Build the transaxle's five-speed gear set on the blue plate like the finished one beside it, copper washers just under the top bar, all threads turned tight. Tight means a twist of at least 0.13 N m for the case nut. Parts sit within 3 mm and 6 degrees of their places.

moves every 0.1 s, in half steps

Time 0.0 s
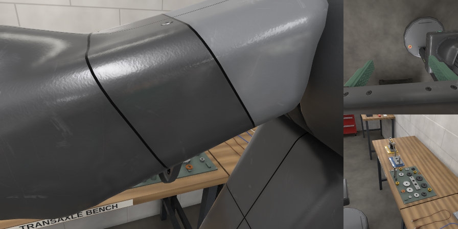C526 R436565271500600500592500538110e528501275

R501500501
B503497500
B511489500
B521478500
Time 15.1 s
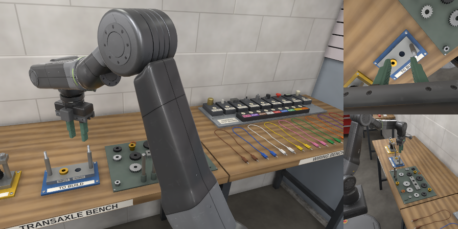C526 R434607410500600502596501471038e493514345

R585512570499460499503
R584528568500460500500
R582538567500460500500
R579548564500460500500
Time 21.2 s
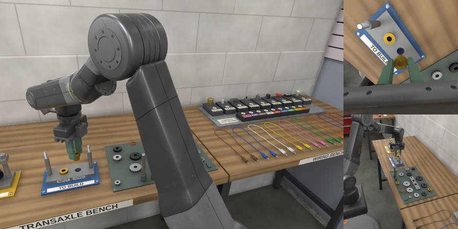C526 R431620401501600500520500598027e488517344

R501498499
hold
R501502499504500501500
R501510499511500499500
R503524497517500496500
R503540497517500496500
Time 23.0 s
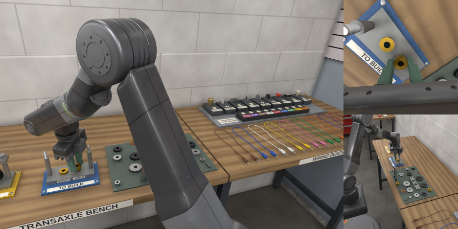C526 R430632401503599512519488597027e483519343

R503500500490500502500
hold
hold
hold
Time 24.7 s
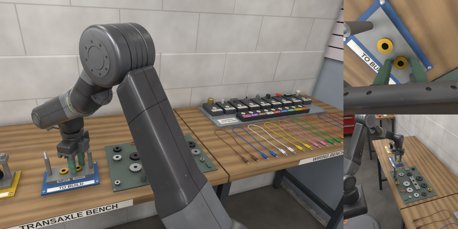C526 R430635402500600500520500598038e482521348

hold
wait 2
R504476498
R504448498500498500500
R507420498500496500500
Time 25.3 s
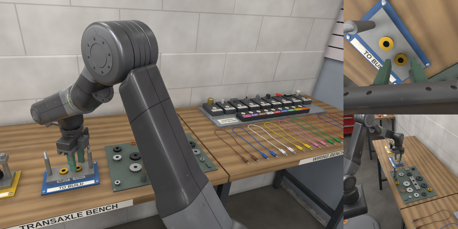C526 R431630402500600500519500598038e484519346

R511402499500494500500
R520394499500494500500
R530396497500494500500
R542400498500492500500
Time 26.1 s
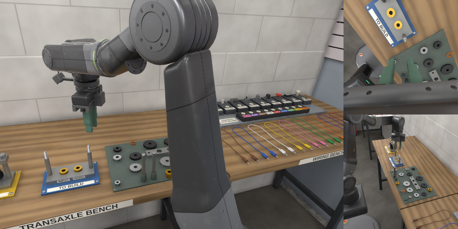C526 R449592401499600500508500600024e508506334

R606486496499490499500
R607506498501490499500
R606520496501488499500
R603532497500488500500
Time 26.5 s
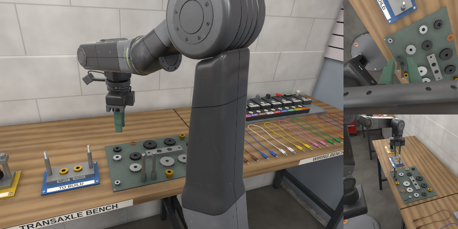C526 R472592401500600500499500600024e520502328

R599542495500490500500
R593552496501490499500
R583558498500490497500
R564552498
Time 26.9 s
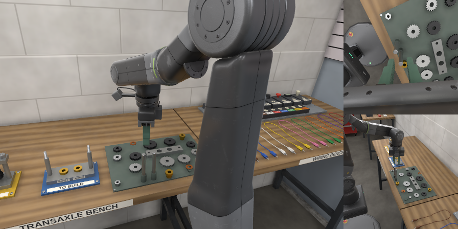C526 R492603400500600500492500600024e526501325

R540542498500496500500
R517524499
hold
hold
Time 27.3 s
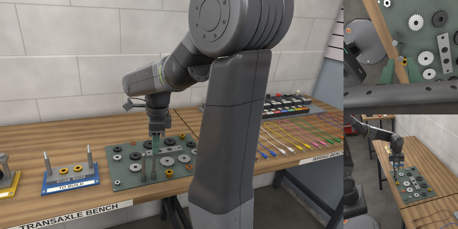C526 R497609400500600500490500599024e526502327

hold
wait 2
R499500499
hold
hold
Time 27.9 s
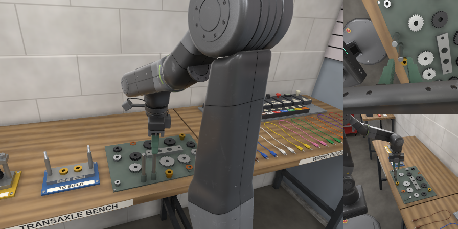C526 R496609400500600500490500599024e526502327

hold
R500516500
R499532499
R499536499
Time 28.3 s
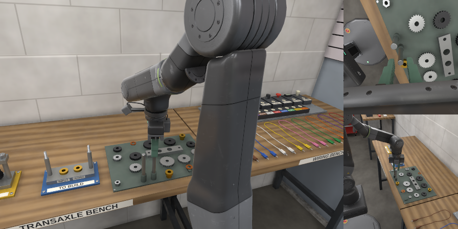C526 R496613400500600500490500599024e525502329

R501532499
R501526499
R501520499
R500512500
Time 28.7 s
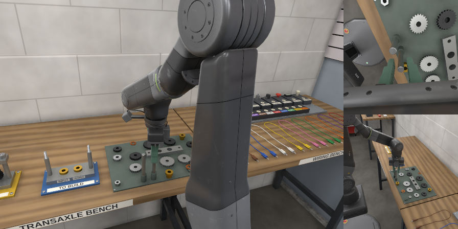C526 R496618400500600500490500599024e523503332

hold
hold
R501498499500500500476
hold
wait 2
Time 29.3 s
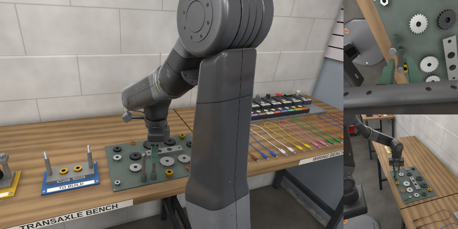C526 R496619400500600500490500599014e522503332

hold
hold
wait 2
R501476499
R500446500
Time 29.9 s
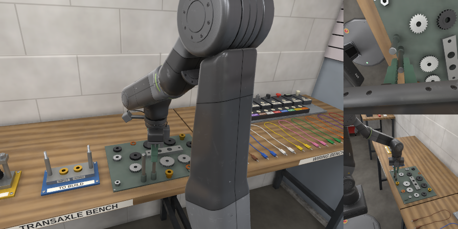C526 R496617400500600500490500599011e523503331

R499416499500498500500
R496398499500496500500
R489388498500494500500
R477390498500494500500
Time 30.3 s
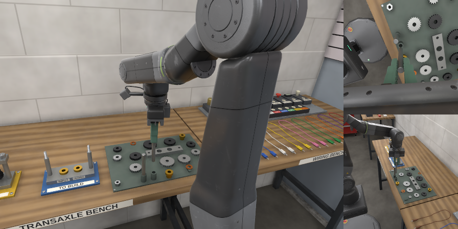C526 R495596400500600500487500599011e529501322

R463400496500494500500
R449412494500494500500
R433434488500492500500
R420458484500492500500
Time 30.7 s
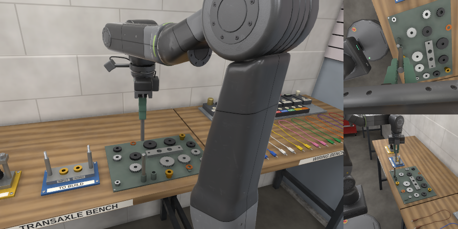C526 R486579399500600500483500599011e529501320

R407488477500492500500
R400512474499490501500
R400534476499490501500
R402546483499492501500
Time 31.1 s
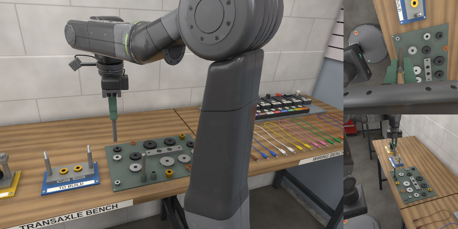C526 R463579393501600500476500597011e521502324

R406558493501492501500
R411564503501492501500
R417570514499492501500
R422574523499492501500
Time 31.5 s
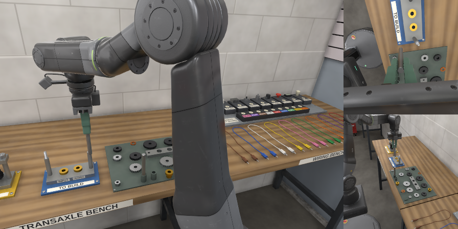C526 R444592394501600500470500595011e506506332

R431574534501492501500
R441572538501492501500
R463560529
R485544516500496503500
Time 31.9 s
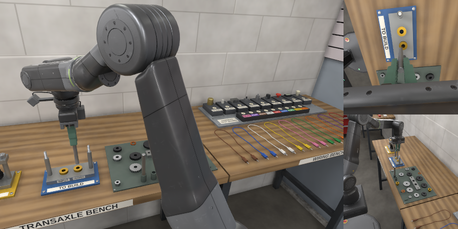C526 R431608401501600500465501594011e492514341

R499520507
hold
R503498500
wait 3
R504498498
R506496497
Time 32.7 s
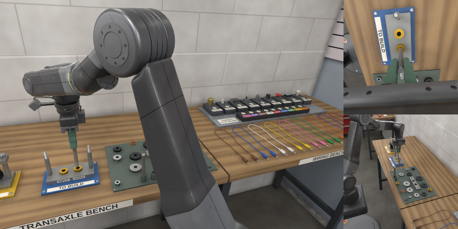C526 R430611402500600500464500593011e491514342

hold
hold
hold
R503506500
R503512500
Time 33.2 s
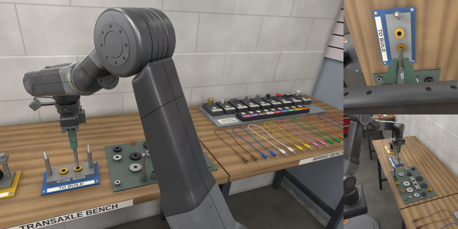C526 R430611401500600500464500593011e491514342

R503512500
R503506500
R504502498
hold
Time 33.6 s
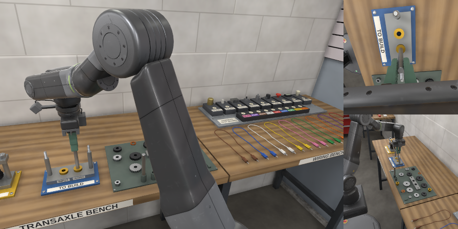C526 R430613402500600500464500593011e490515343

hold
hold
R501510499
R501522499501502499500
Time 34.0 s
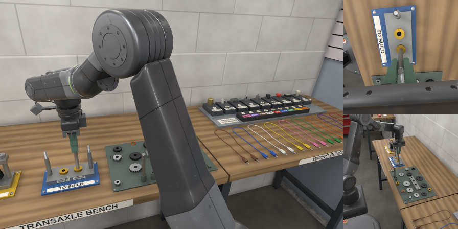C526 R430615401500600500464500593011e490515343

R501522499
R501514499500500500500
hold
hold
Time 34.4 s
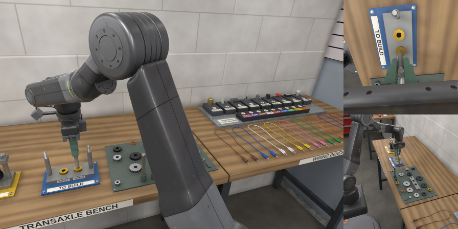C526 R430618402500600500464500593011e488516344

hold
R503498500500500500511
hold
hold
hold
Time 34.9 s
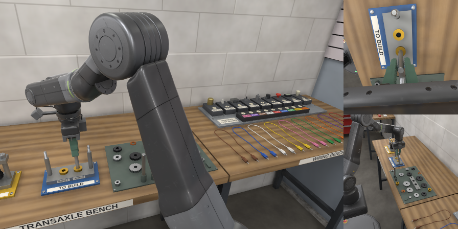C526 R430618402500600500464500593022e488516344

hold
hold
hold
hold
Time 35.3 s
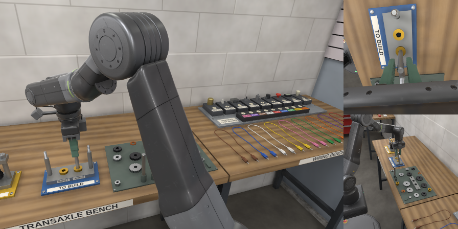C526 R430618402500600500464500593022e488516344

R503478497
R506456497
R514442497
R527444497
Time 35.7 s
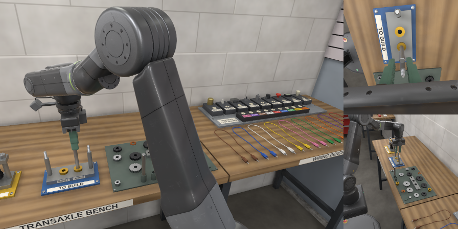C526 R432609401500600500464500593022e491514342

R551450495
R575460492500500500503
R592470491
R600482491
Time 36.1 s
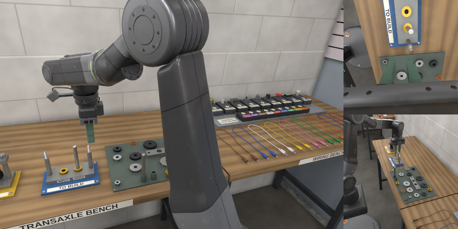C526 R448602400500600500464500593022e503508337

R606492491
R606498491
R603504491
R601510490
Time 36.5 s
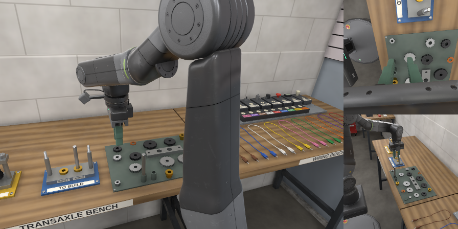C526 R470602398500600500464500593025e516503330

R599518490
R592524491
R568526494
R539526495
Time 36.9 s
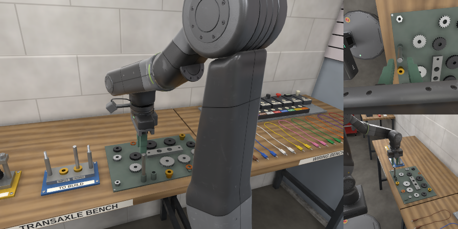C526 R487607397500600500464500593025e524502326

R515516498
R506504500
hold
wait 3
R499500499
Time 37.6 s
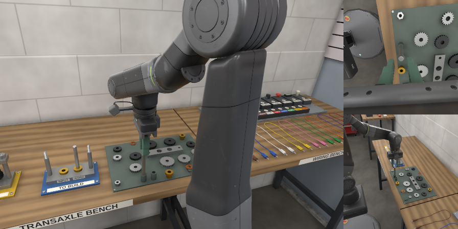C526 R488608397500600500464500593025e524502326

R499502499
hold
hold
hold
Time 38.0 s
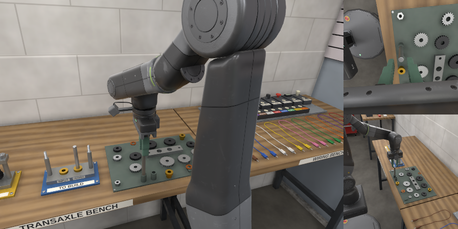C526 R488609397500600500464500593025e524502327

R500514500
R500530500
R500536500
R500534500
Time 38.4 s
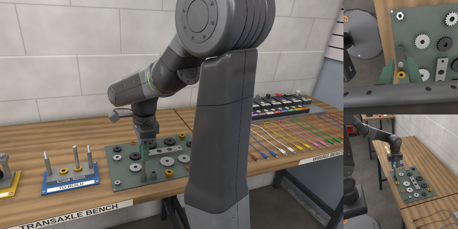C526 R488615397500600500464500593025e522502329

R501528499
R501520499
R501510499
hold
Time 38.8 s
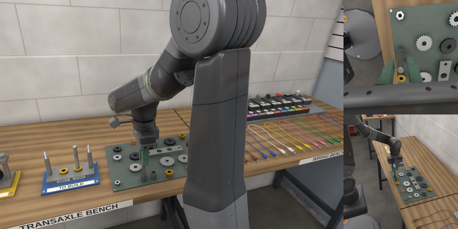C526 R488619397500600500464500593025e520503331

hold
R501500499500500500475
hold
hold
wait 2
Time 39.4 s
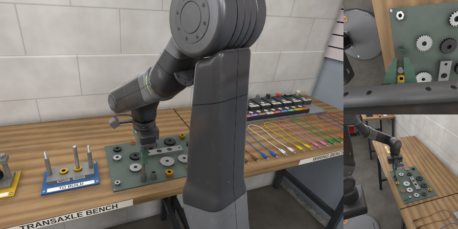C526 R488619397500600500464500593011e520503331

hold
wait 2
R500476500
R499454499
R491450498
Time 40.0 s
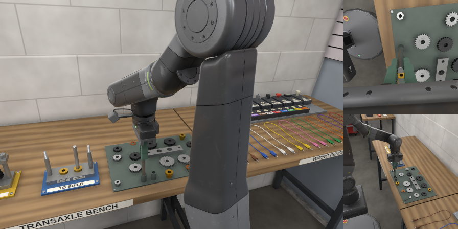C526 R488613397501600500464500593011e522502329

R480462498
R450472495
R420478490
R401482481
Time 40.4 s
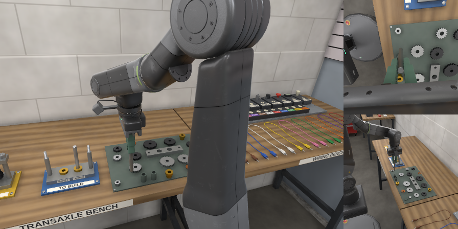C526 R475607395501600500464500593011e520502328

R394486474
R394490471
R393494475
R392496482
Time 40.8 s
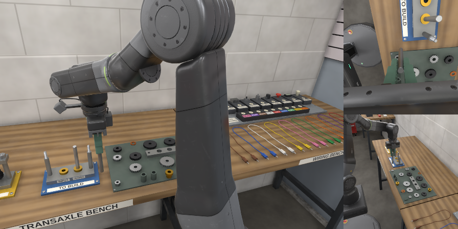C526 R452605390501600500464500593011e511505330

R392498491
R393500505
R396504522
R410512537
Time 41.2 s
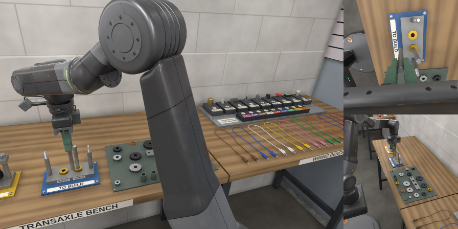C526 R431606391501600500464500593011e495511336

R428518540
R459520530
R484520515
R499512504
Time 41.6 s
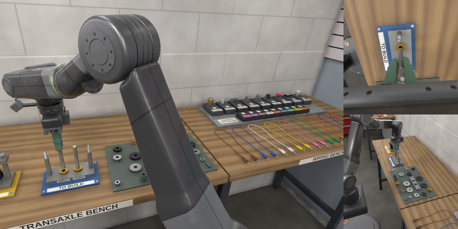C526 R420611398501600500464500593011e485517341

hold
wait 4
R506496497
hold
R504496498
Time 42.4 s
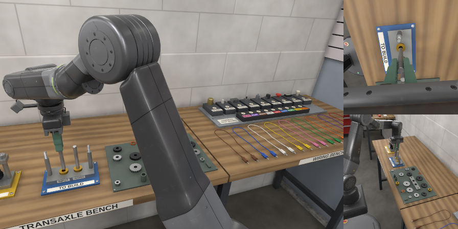C526 R420611397500600500464500593011e485517341

hold
hold
R501504499
R500510497
R500510497
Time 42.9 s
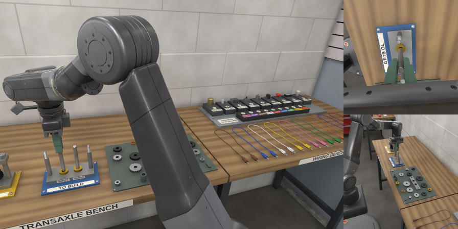C526 R420613397501600500464500593011e484518342

R500506497
R501502499
hold
hold
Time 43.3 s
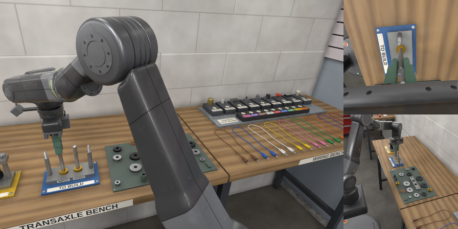C526 R420614397500600500464500593011e484518342

R504510498
R504520498
R504522498
R503514500
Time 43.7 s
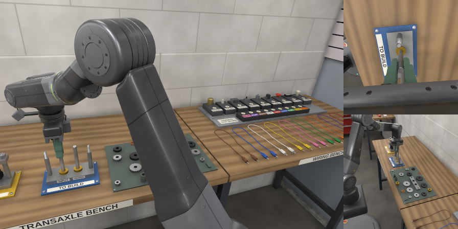C526 R420618397500600500464500593011e483519342

R503506500
hold
hold
R504498498500500500511
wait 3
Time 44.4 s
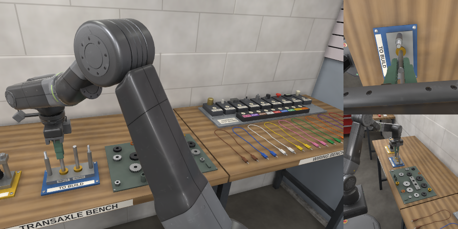C526 R420618397500600500464500593011e483519343

hold
hold
R501498499
hold
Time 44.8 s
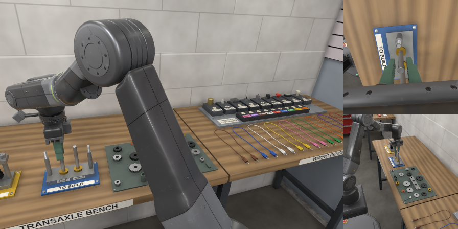C526 R420618397501600500464500593022e483519343

hold
hold
hold
hold
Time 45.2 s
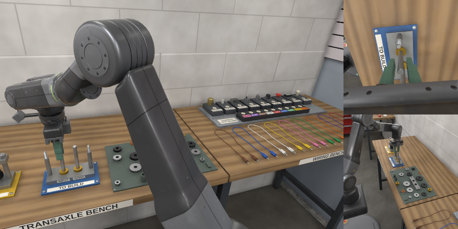C526 R420618397501600500464500593022e482519343

hold
hold
hold
hold
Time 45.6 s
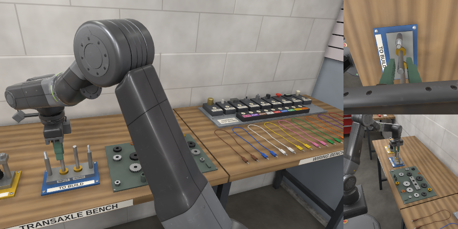C526 R420618397501600500464500593022e482519343

R504474498
R506452500
R515446508
R526454519
